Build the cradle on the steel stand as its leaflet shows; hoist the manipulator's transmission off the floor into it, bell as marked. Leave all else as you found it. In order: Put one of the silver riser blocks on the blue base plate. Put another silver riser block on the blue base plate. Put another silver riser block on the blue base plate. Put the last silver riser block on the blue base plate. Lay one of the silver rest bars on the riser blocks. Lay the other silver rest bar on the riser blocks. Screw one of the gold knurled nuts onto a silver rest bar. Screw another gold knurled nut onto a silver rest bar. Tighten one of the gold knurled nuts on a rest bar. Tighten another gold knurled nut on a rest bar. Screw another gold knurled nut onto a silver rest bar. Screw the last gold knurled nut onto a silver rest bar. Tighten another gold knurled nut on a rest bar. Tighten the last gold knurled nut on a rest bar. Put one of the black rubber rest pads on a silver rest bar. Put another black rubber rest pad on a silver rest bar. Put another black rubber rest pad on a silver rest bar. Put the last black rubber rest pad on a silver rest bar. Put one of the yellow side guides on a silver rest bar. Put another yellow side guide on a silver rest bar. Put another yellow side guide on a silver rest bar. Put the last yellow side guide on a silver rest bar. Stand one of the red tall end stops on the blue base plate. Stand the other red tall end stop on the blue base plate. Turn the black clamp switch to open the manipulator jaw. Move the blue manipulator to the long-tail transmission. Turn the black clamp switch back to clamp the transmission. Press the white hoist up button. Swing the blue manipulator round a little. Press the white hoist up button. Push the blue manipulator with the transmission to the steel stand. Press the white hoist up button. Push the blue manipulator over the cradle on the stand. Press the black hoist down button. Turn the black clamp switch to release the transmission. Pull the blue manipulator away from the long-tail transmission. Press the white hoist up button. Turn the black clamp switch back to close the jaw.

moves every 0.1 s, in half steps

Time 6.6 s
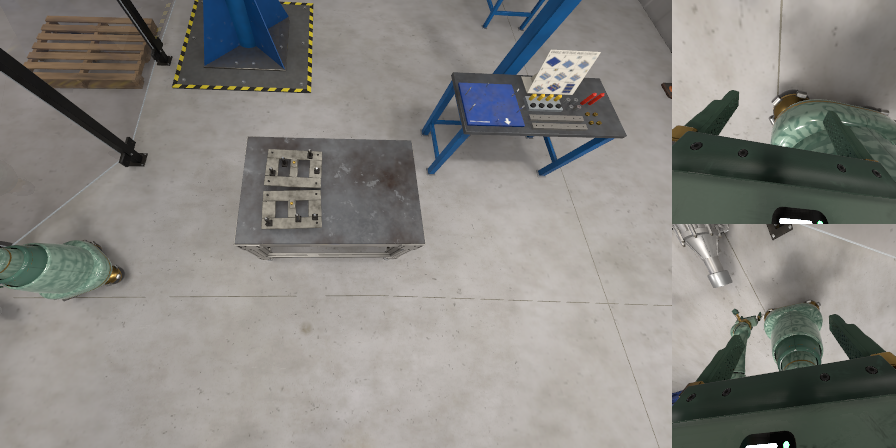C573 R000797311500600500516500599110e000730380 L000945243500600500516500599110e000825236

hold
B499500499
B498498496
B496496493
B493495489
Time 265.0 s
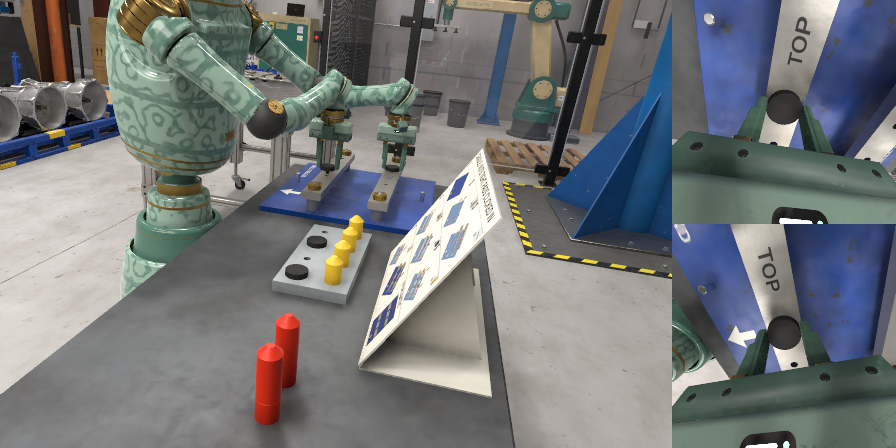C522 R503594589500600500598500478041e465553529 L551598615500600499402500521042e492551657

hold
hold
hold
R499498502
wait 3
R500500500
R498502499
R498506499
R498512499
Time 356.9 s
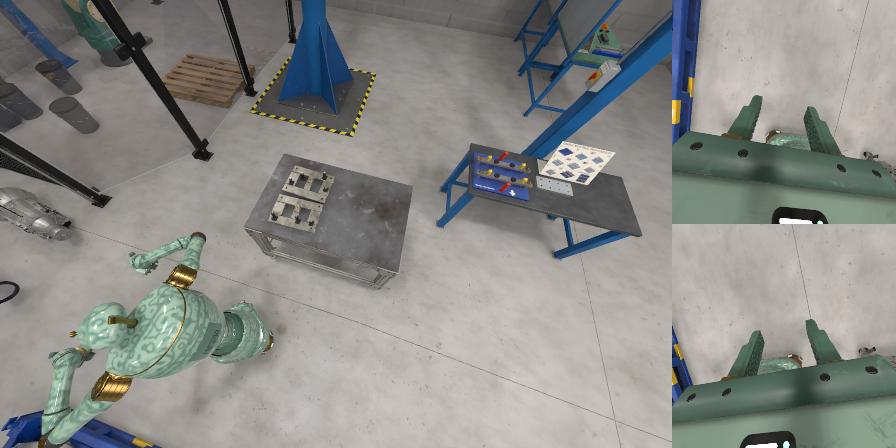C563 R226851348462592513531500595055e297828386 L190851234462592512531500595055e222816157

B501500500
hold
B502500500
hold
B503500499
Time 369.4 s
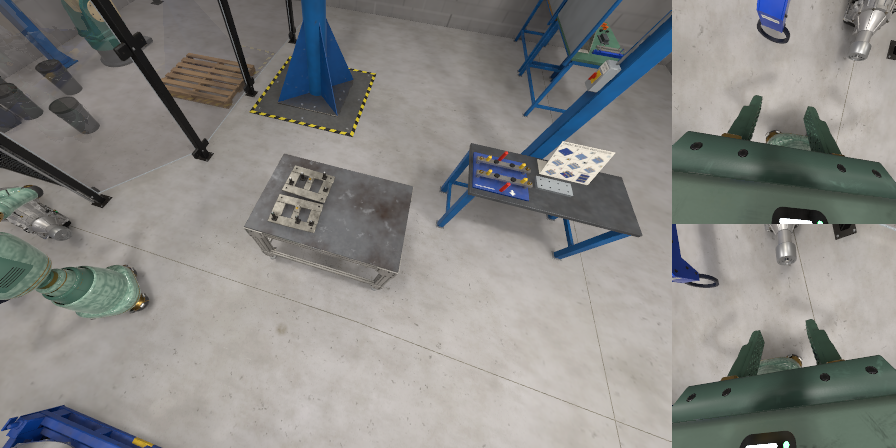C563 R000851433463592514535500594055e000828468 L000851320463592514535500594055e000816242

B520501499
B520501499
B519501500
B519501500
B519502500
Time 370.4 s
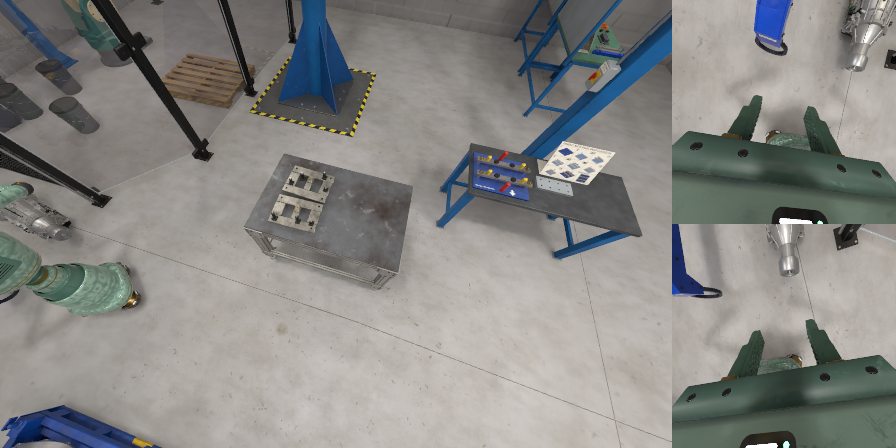C563 R000851439463592514535500594055e000828473 L000851326463592514535500594055e000816248

B515501500
B515501500
B514501500
B513501500
B513501499
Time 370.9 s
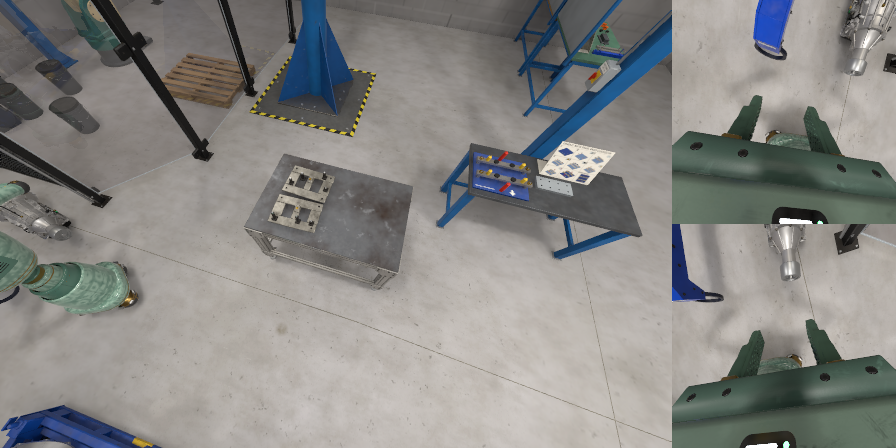C563 R000851441463592514535500594055e000828476 L000851328463592514535500594055e000816250

B513501499
B512501500
B511501500
B511500500
B511500500
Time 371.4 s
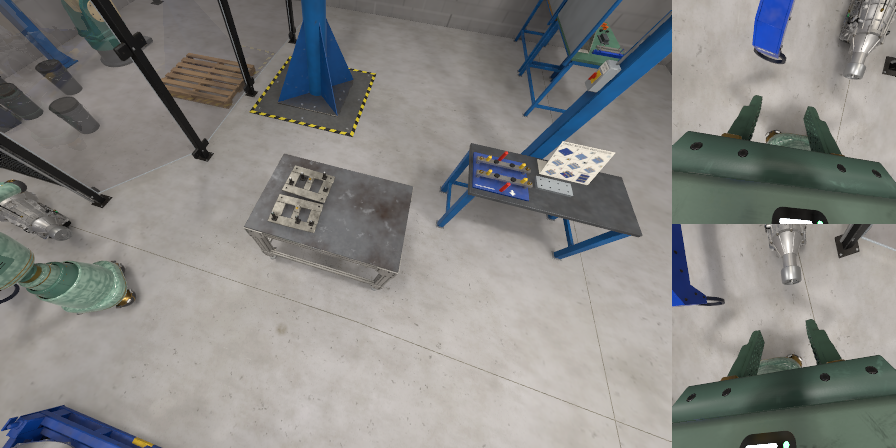C563 R000851443463592514535500594055e000828478 L000851330463592514535500594055e000816252

B510501500
B509501500
B509501500
B508500500
B507500500
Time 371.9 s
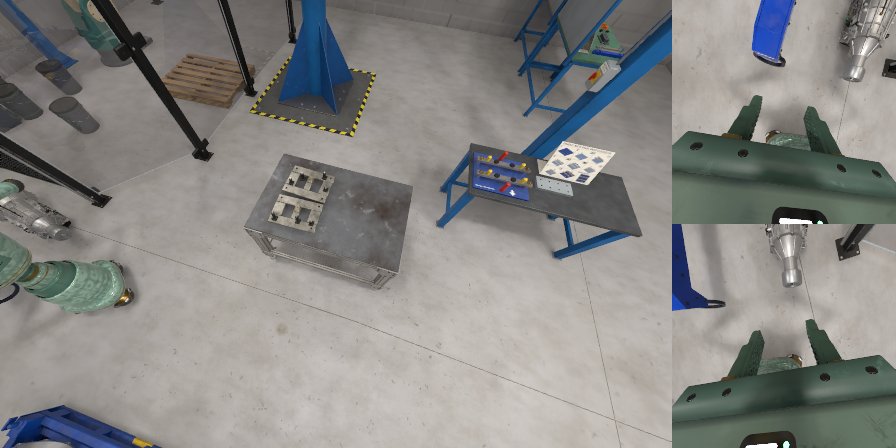C563 R000851445463592514535500594055e000828479 L000851332463592514535500594055e000816254

B507501500
B506501500
B505500500
B505500499
B505500499
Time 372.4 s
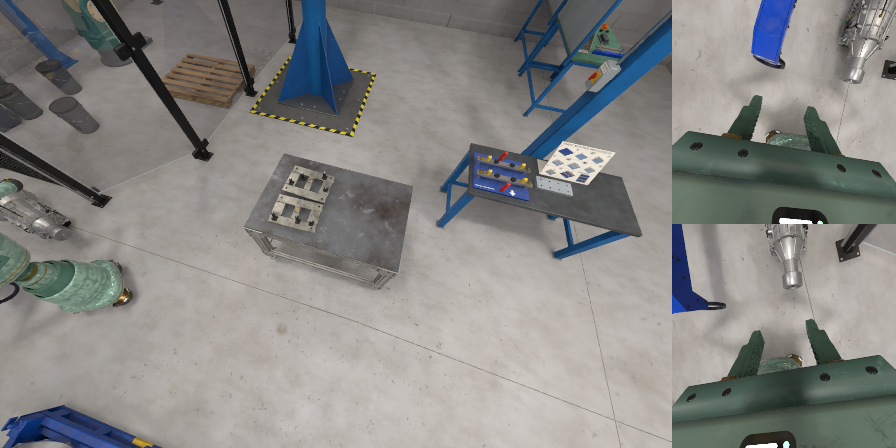C563 R000851446463592514535500594055e000828480 L000851333463592514535500594055e000816255

B504500500
B503501500
B503501500
hold
B501500500
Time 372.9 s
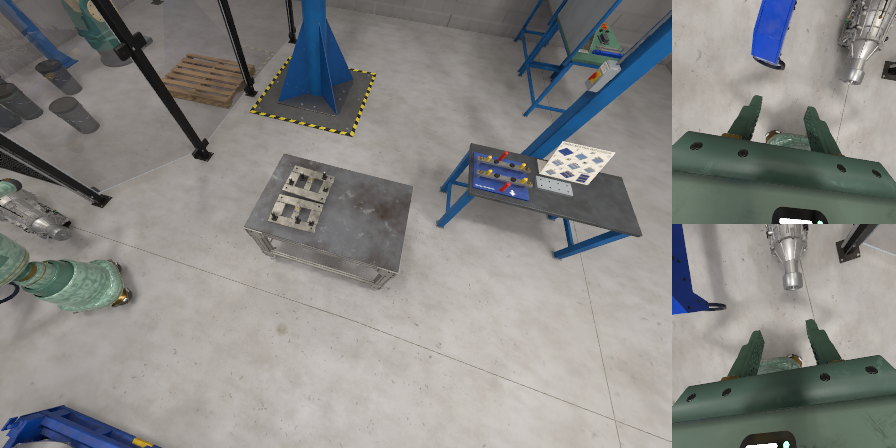C563 R000851446463592514535500594055e000828480 L000851333463592514535500594055e000816255

hold
hold
hold
R497504492489510495540 L497498471500516500490
R494510484480520492540 L493496439498530499500
R491510479476524490524 L491494427498534499500
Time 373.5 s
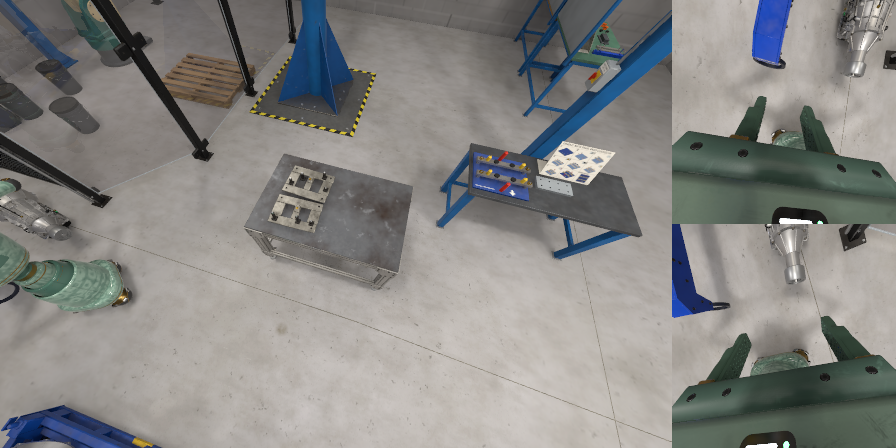C563 R000852444467594510542506590095e000828480 L000851327465592517546501589045e000813247

R491510479474524489500 L491496429500536500500
R492510484476522490500 L492496432500536500500
R492510482476522490500 L492494430498536499500
R491510481476524490500 L492494430498536499500
R491510481476524490500 L492496430498536499500
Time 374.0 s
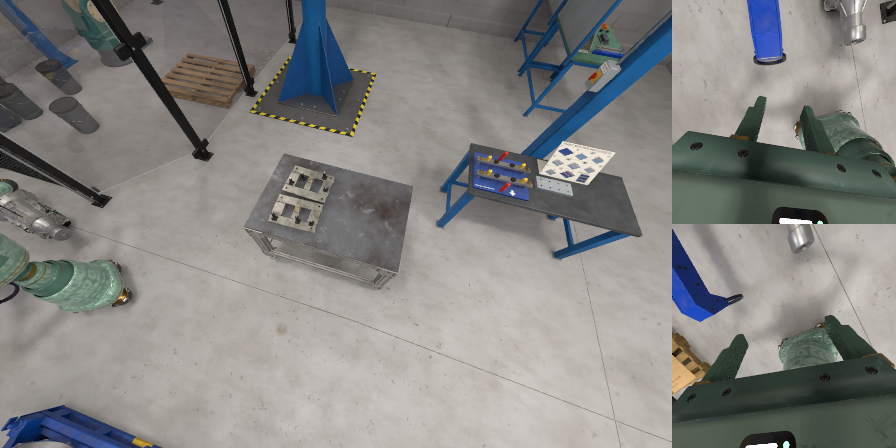C563 R000855439477597493563520575100e000828479 L000850307473592527573501568045e000796231

R491510481475522492500e493514491 L492494430498536499500
R491508481475522492500e494516489 L492494430500536500500
R491508481476524490500 L492494430500536500500
R489508480476524490500 L493496428497538501500
R489508480474522489500 L493496428497538501500
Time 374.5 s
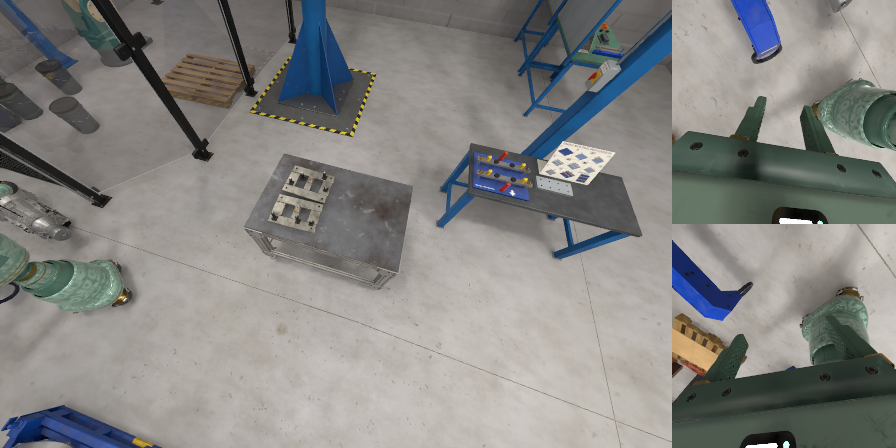C563 R000858433482595475580529553100e000831476 L000848287484593534592501539045e000783227

R491508481474522489500 L493496428498536499500
R491508481475524492500 L492496430498536499500
R489508480475524492500 L493496428498536499500
R488508482476522490500 L493496428498536499500
R488508482476524490500 L493496428498536499500
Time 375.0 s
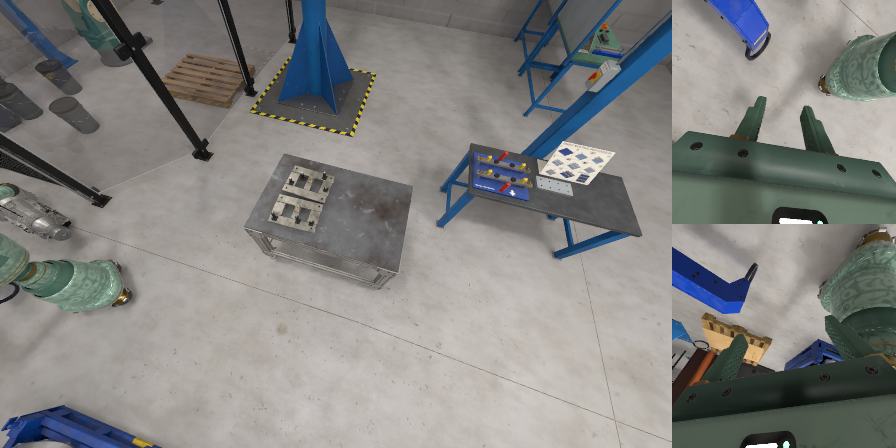C563 R000860428484588456592530526100e000834474 L000847267497593536600501505045e000782227

R488508482476524490500e504522484 L493496428498536499500
R489506480476522490500 L494496426497536501500
R489506480476524490500 L494496426496536500500
R486506481475524492500 L491496427496536498500
R485506483475522492500 L491496427498536499500
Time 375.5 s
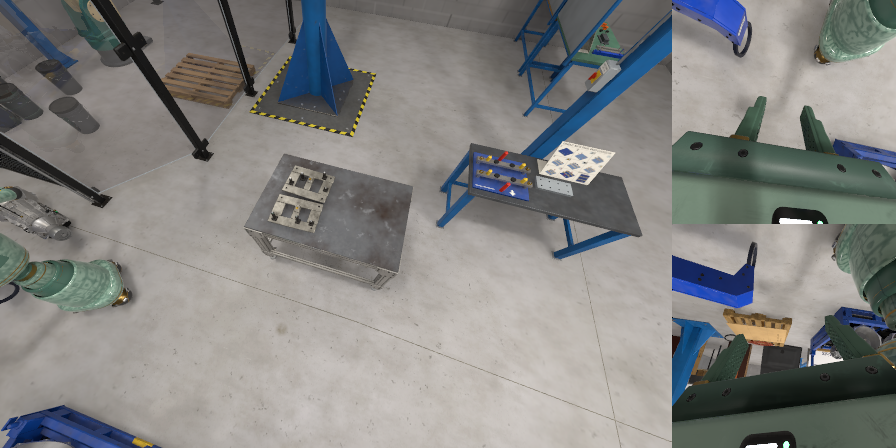C563 R000862423480577440597524498100e000839471 L000846247510594534596501471045e000788228

R488506482476524490500 L494498432497532501500
R488506482476524490500 L496498457496520500500
R487506484475522492500
R487508484473522491500 L500500500498500499500
R487506484476524490500
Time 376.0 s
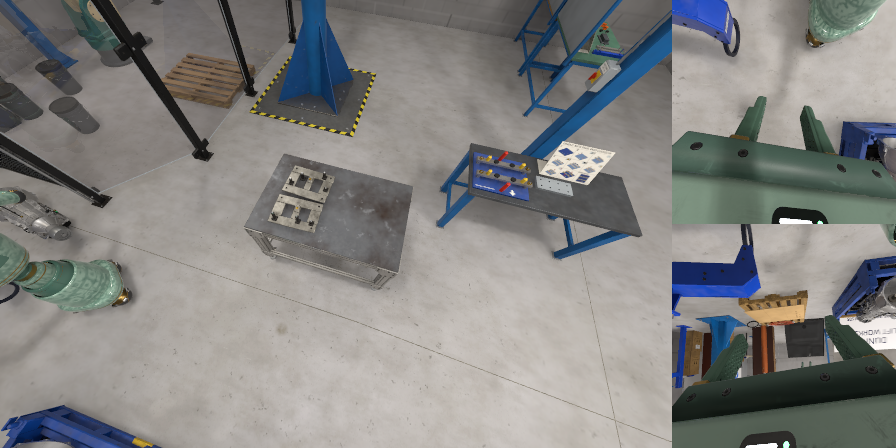C563 R000864418472564428595510472100e000845467 L000846237515594531590500456045e000793230

R485504483476524490500
R487504484478522491500e512524477
R492504492487514495500
hold
hold
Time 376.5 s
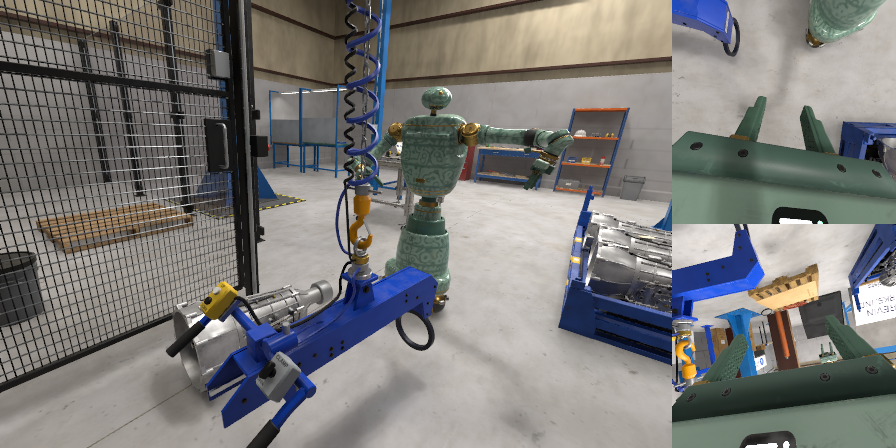C517 R558573677557554438574498567100e549556779 L711553580477594525574500567045e742500636

R500498500498500500500
hold
hold
hold
B501504500
B504511500
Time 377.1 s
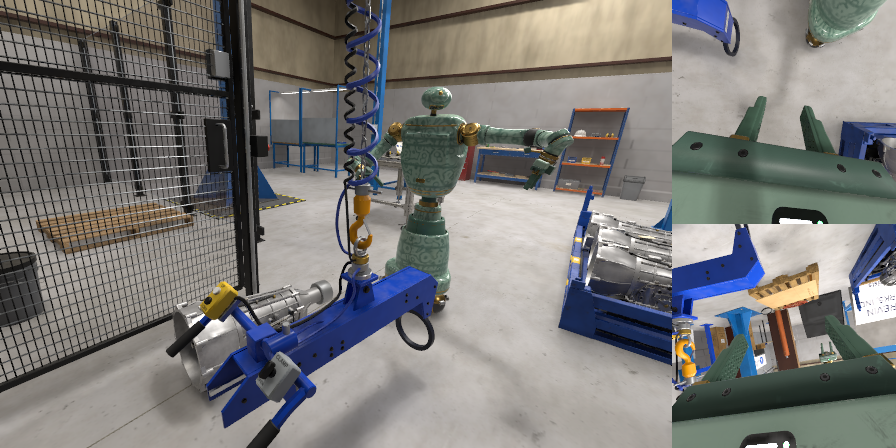C517 R559573676557554438574499567100e549556778 L711553579477594525574500567045e742500635

B506518500
B508526500
B511534500
B513540500
R502500498 B515545500
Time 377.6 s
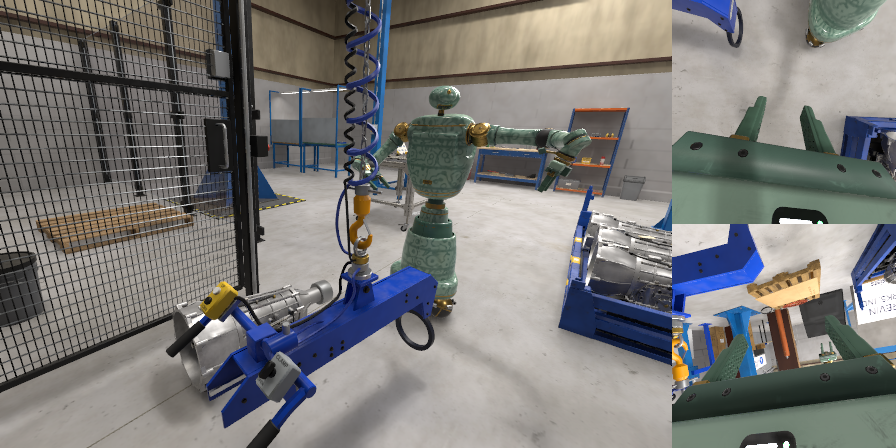C517 R567573662557554438574499567100e557556764 L720553565477594525574500567045e751500621

B517551500
B518555500
B519560499
B520563499
B521565500
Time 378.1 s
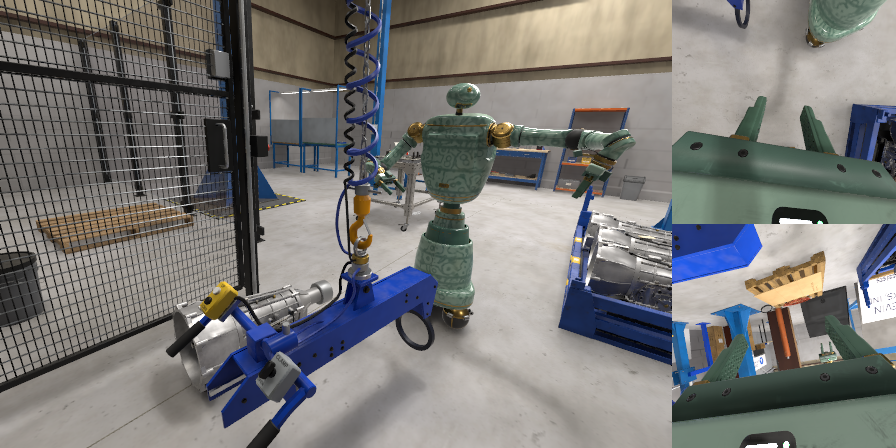C517 R583573633557554438574499567100e574556735 L736553536477594525574500567045e767500592

B522565500
B522566500
B521565500
B520563500
B520561500
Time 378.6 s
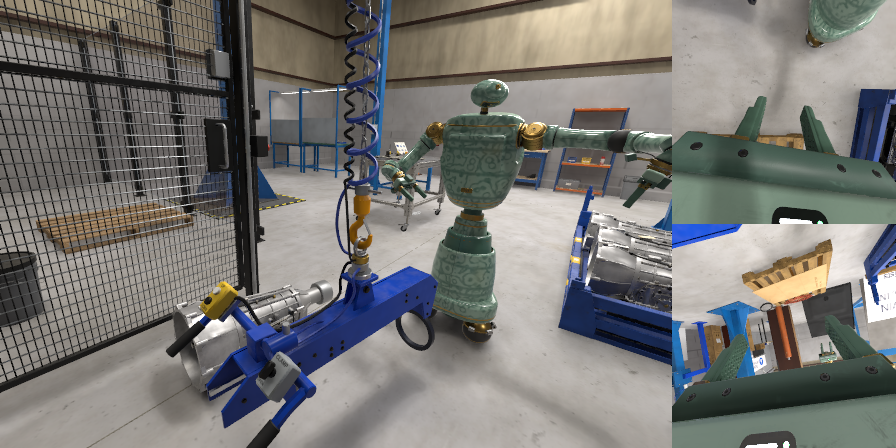C517 R602573599557554438574499567100e593556702 L755553502477594525574500567045e785500558

B519556500
B517552500
B515547499
B514542499
B512536500
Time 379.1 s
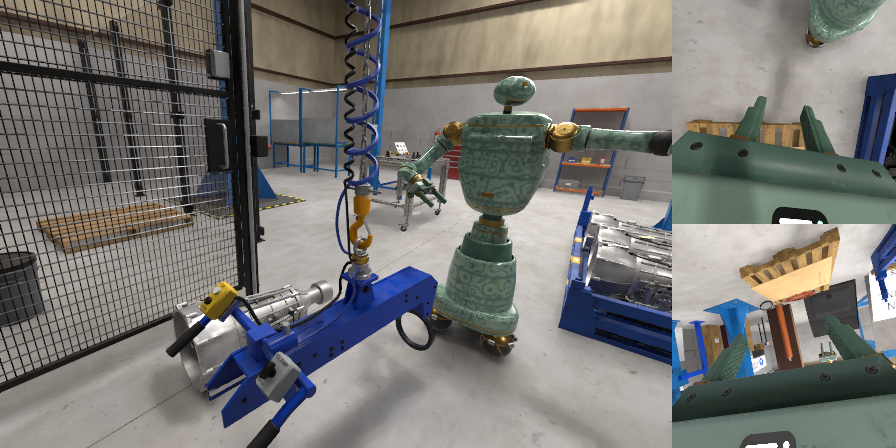C517 R616573574557554438574499567100e607556676 L769553476477594526575500567045e799500533

B509528500
B506521500
B504513500
B502506500
B501503498
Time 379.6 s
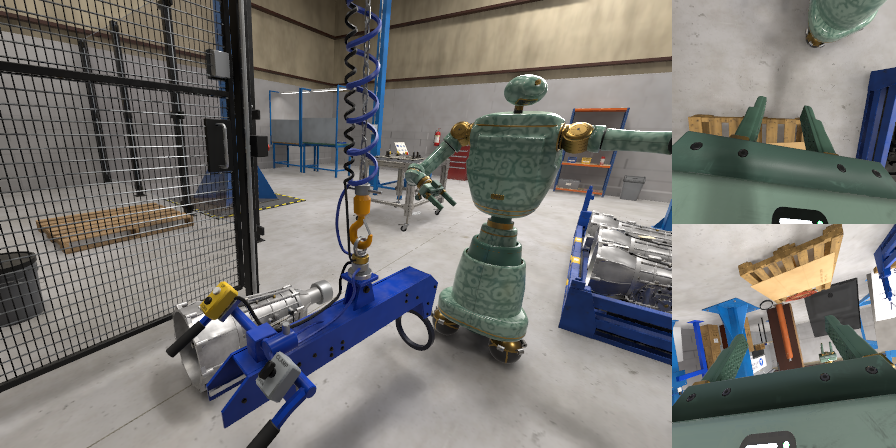C517 R622573565557554438574499567100e612556667 L774553467477594526575500567045e805500523

B503505494
B505510490
B507515485
B509519480
B511523475
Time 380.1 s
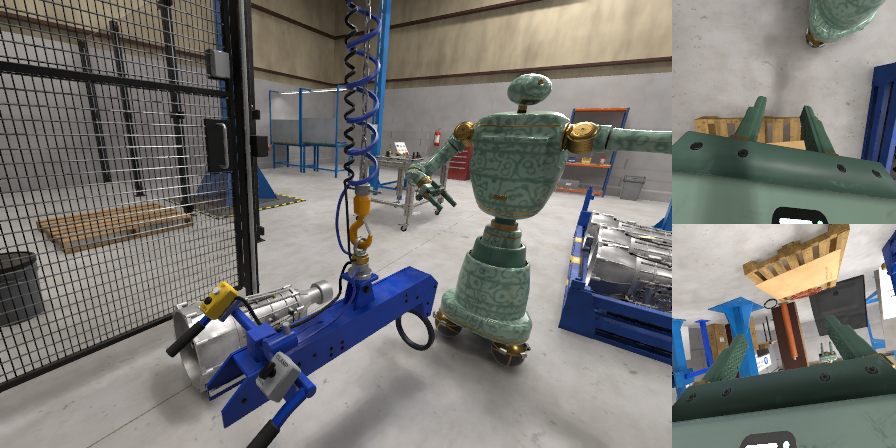C517 R621573563554554435577499563100e616556665 L769553458478594527578500563045e802500513

B513527471
B515531467
B517535463
B519539459
B521543455
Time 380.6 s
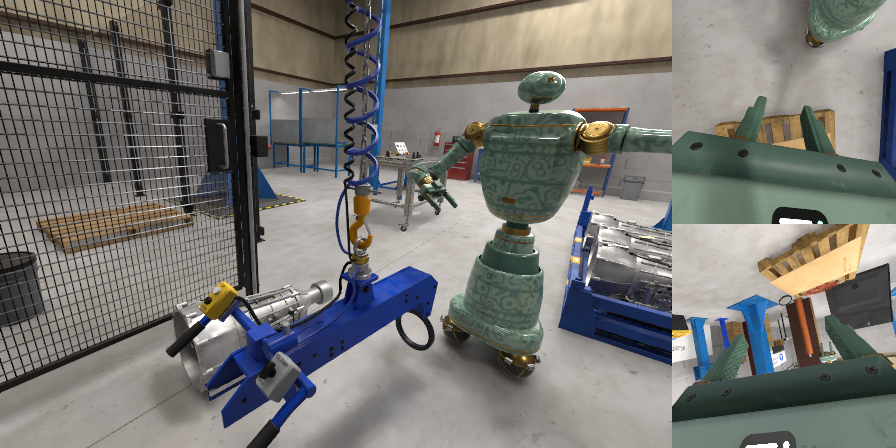C517 R618573558545554428585499552100e628556660 L751553435482594529585500552045e791500484

B522545452
B524549449
B526551447
B527553443
B529557439
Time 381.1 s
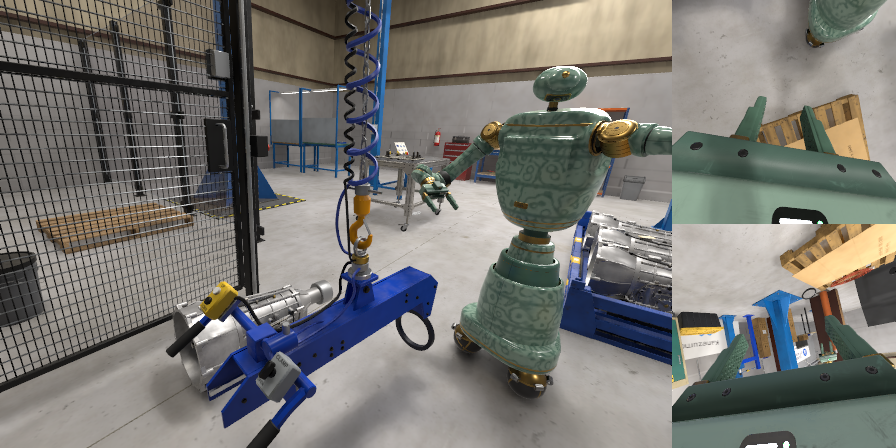C517 R614573552529554421594499534100e644556649 L718553404488594532594500533045e768500444

B530558439
B531561436
B532561435
B533563433
B533564432
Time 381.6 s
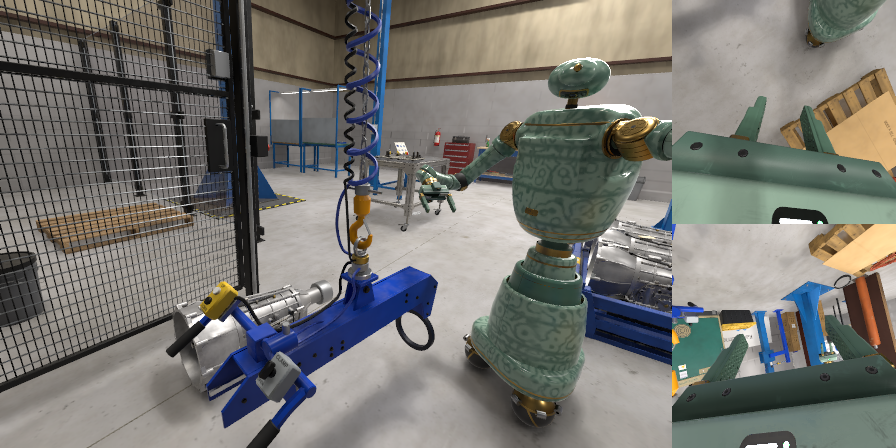C517 R606573544509554416600499510100e659556632 L671553375497594534600500509045e729500402

B534565431
B534564431
B534565430
B534565431
B533564432
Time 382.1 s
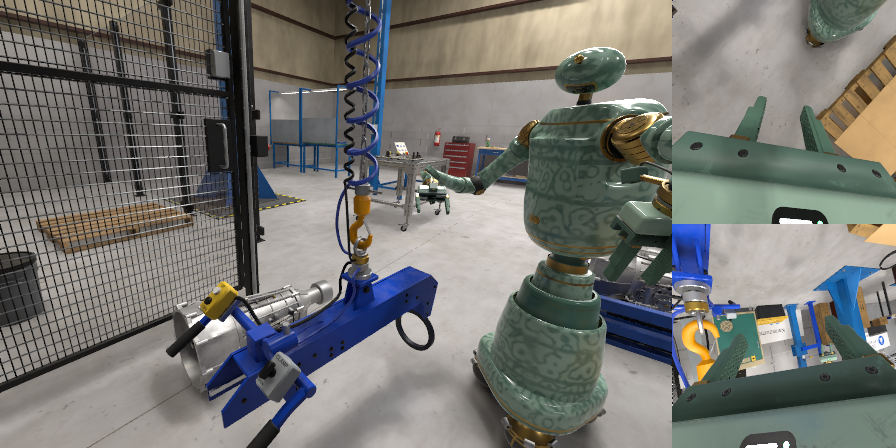C517 R596573539486554417599499483100e671556610 L614553359506594534598500482045e677500370

B533563433
B533562434
B531560436
B530559437
B529557440
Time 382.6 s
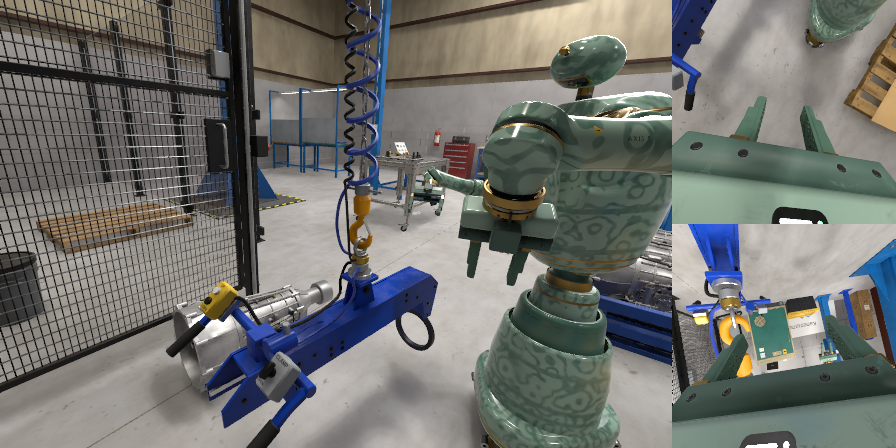C517 R586573537466554423591499458100e676556586 L557553358514594531591500458045e621500353

B528555442
B526552445
B525550447
B523546451
B522544454
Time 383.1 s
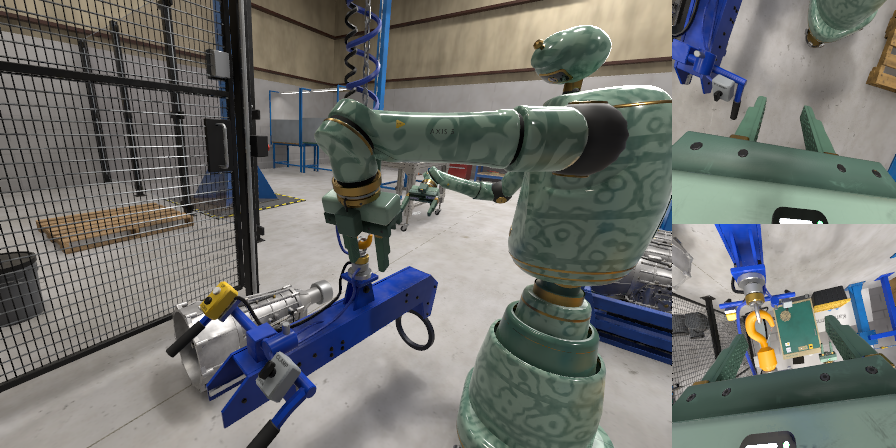C517 R578573537450554432580499440100e676556566 L512553369521594528580500440045e573500350

B520541457
B518537461
B516533465
B514529469
B512525474
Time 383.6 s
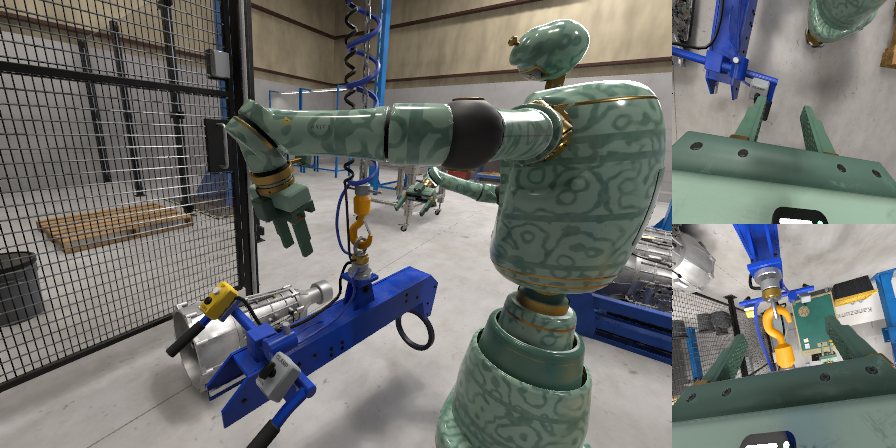C517 R572573539441554440571499429100e673556553 L482553382524594524570500429045e540500354

B510521479
B508517482
B506513487
B504508492
B502503496
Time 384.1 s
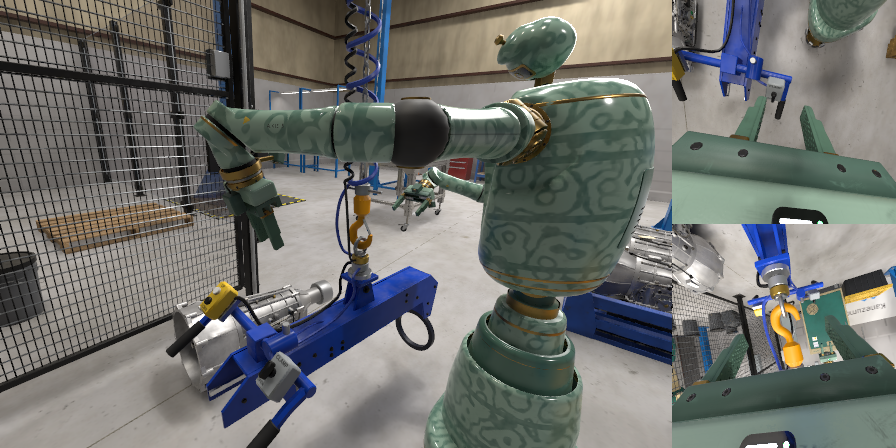C517 R569573539437554444566499425100e672556547 L470553388526594523566500425045e526500357

hold
hold
hold
hold
R500504500e504498508 L500504500
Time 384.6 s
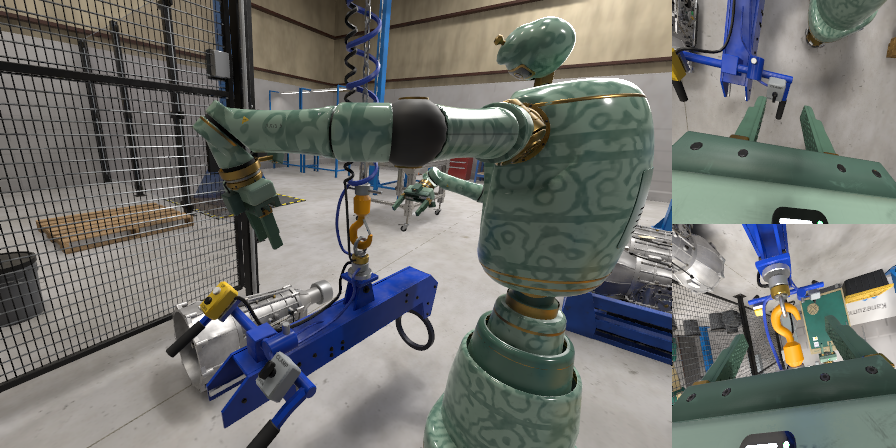C517 R569573540437554444566499425100e672556547 L470553388526594523566500425045e525500357

R502514500e508498518 L500512500e498512500
R502526500e510506524 L500524500e498518500
R500534500e510516526 L500536500e498524500
R500542500e508524524 L500542502e498526500
R502552500498500500500e506528522 L502550500500500500500e496526502
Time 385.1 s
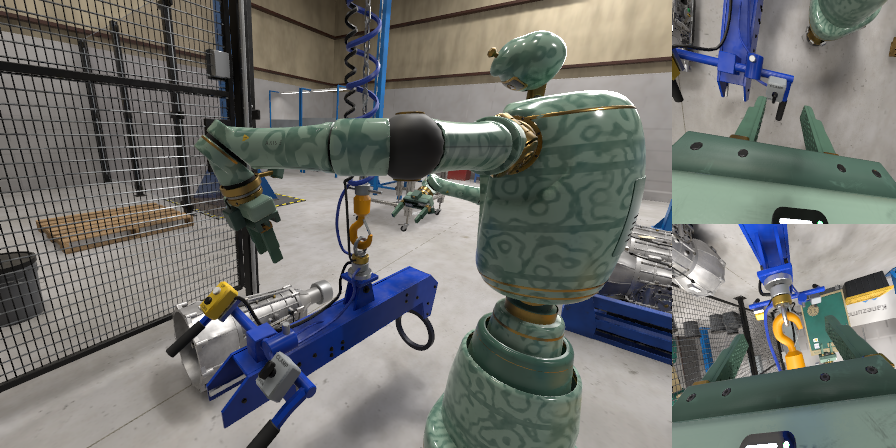C517 R569581540437554444566499425100e674560553 L470562389526594522566500424045e525505357

R500550500e504530518 L502550500e496524502
R500546500e502532516 L502544500e496522504
R500536500e502530516 L500534498500500500500e496518504
R502536500e502530516 L500536500e496518506
R502538500500500498500e502532516 L500536500e496518506
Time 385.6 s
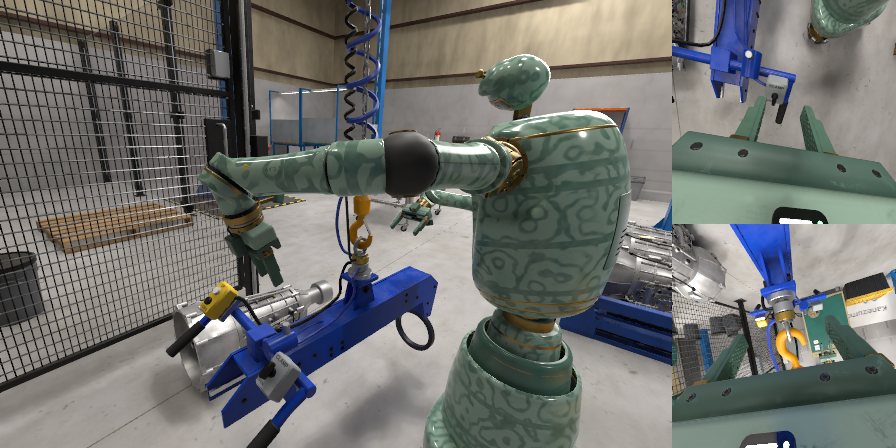C517 R569594540437554444566498425100e675568558 L470574389526594522565499424045e524511358

R500540500e502534516 L500538500e496520506
R500540500e502534516 L500540500e496520506
R502540500e504534516 L502540500500500500500e496520506
R502540500e504534516 L502540498e496522508
R500540500e502534516 L500540498e496522508
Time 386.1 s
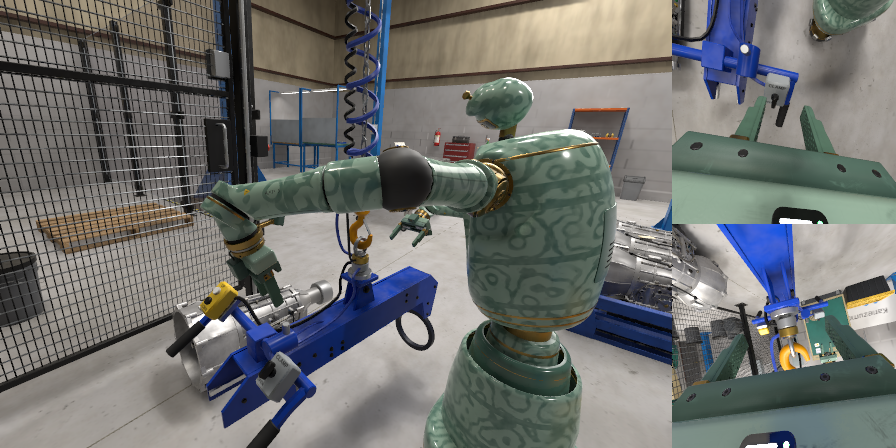C517 R569606540438554444566498425100e676578562 L470585389526594522566499424045e523517359

R500538498e502534516 L500538500e496524508
R502538500e502534516 L502538500e496524508
R502540500e502534516 L502540500e498524508
R500538500e502532516 L500540500e496526508
R500538498e502530516 L500538498e498526508
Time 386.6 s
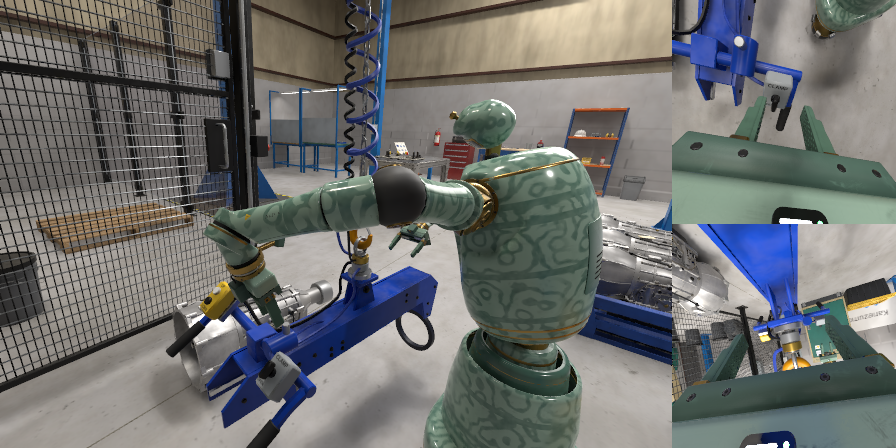C517 R569617540438554444566498425100e676587567 L470597389526594522566499424045e523524362

R500534498500500502500e502528516 L502536498e500526506
R502530500e502526518 L502530498e500524506
R502522500e502522520 L502522500e502520506
R500510500e500510516 L502510498502500500500e504512502
Re500500508
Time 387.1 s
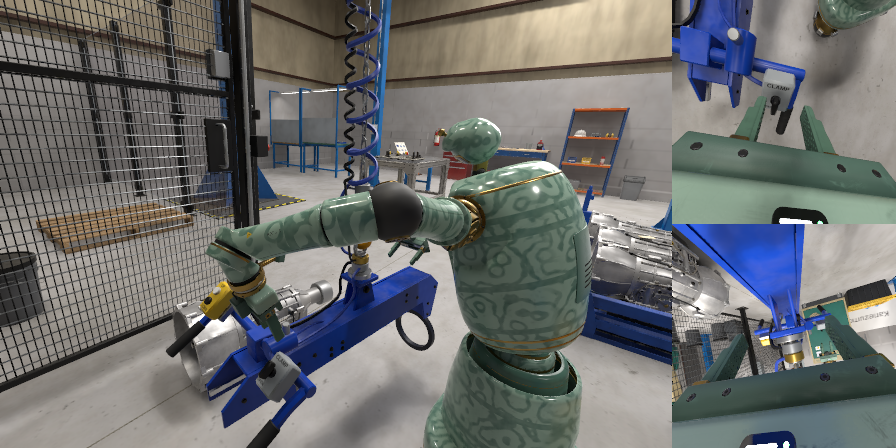C517 R569624540437554444566498425100e676593572 L470604389526594522566500424045e523529363

R502498498
hold
hold
hold
R472514476502500502500 L488518496494500508500
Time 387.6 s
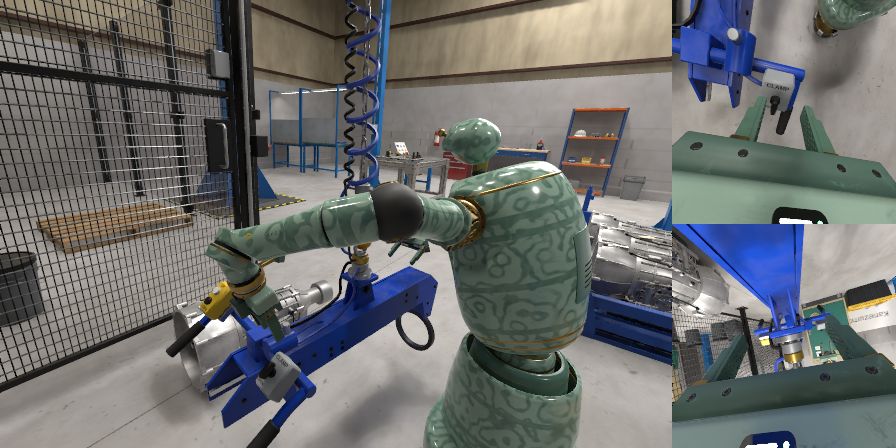C517 R569624540437554444566498425100e676593572 L470604388526594523566500424045e523529363

R442528454 L476536494488500516500
R430532447 L472542494486500516500
R430532447 L476536492488498516500
R432530447502502502500 L488520494492500510500
R432530447
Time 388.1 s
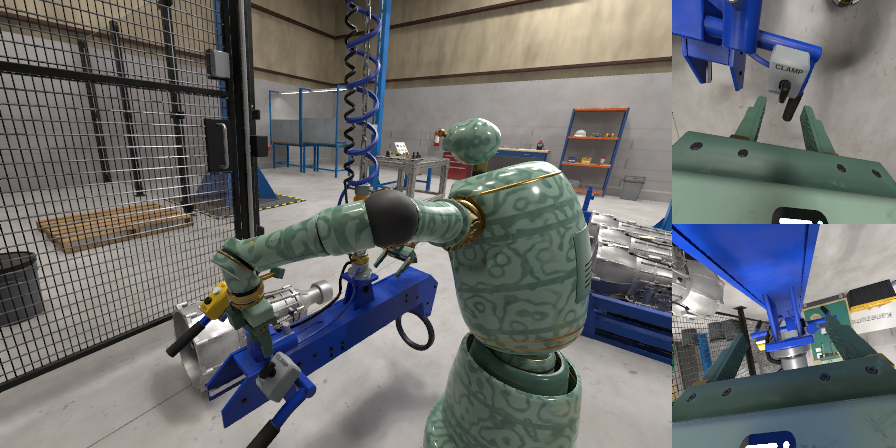C517 R551633526437554444566500425100e658605567 L464613387514598513566500425045e521532363

R432532447 L500500500
R436530451
R460518470
L500498500
hold
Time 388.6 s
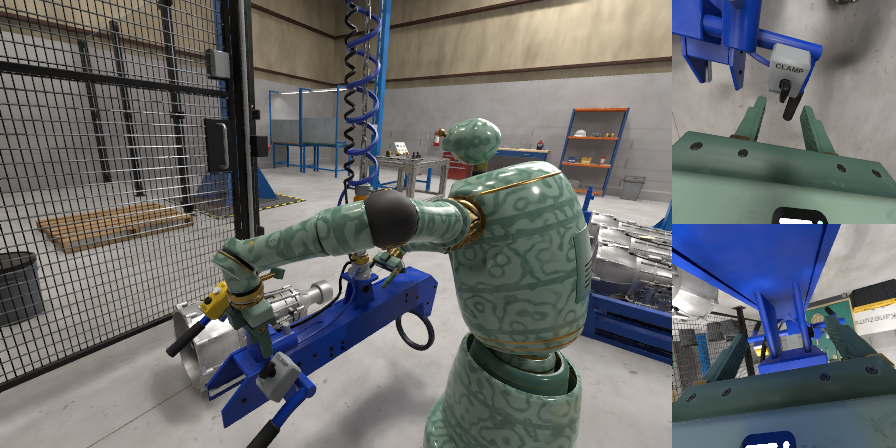C517 R539638516436554445566500425100e645611560 L464613387514598512566500424045e521532363

R502500500500500502500
R500500500
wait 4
R502500500
hold
hold
hold
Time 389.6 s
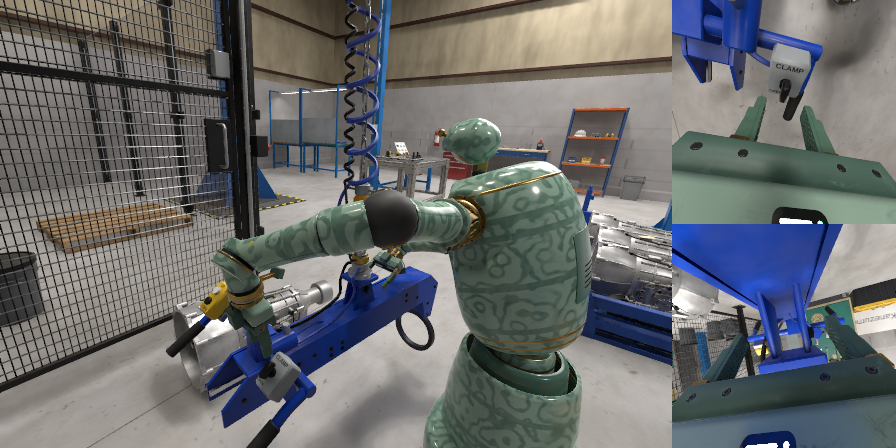C517 R539639516436553445566501425100e645611560 L464613387514598512566500425045e521532363

R482514486 L506528502500498500500
R464528470 L512554506
R458530464500500498500 L512564508
R464528468 L512556508
R472524474 L510546506
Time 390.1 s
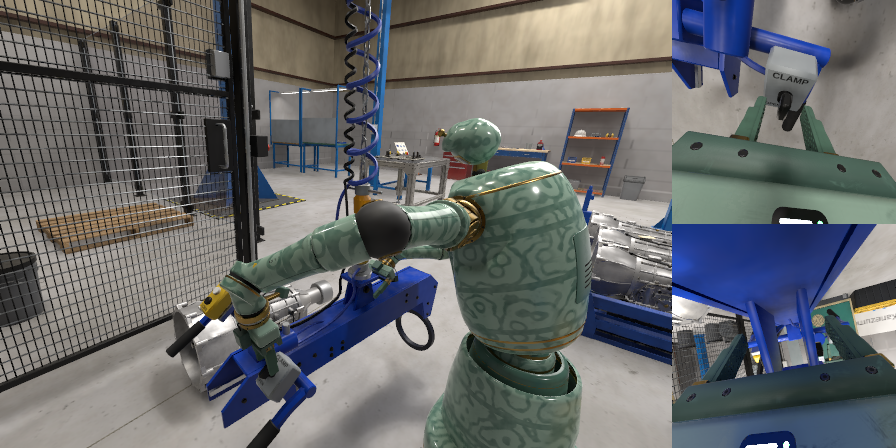C517 R530646509437553444566500425100e637614553 L466627389514598512566500425045e519537364

R478518478 L508536504
R488510488 L504518502
L502504500
hold
R500498500500500500460 L502498500500498500460
